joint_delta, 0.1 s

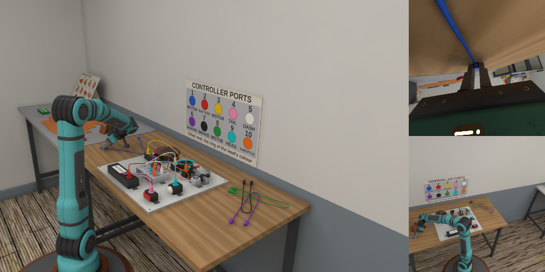R joints -28 2 116 52 74 -114, 484 412 17, -38 65 -66, -86 -51 0, 12. Base. Camera -463 -1189 725, 72 61 -33, 66 -75 3

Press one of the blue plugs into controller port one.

R501498498499504504488 B500500500
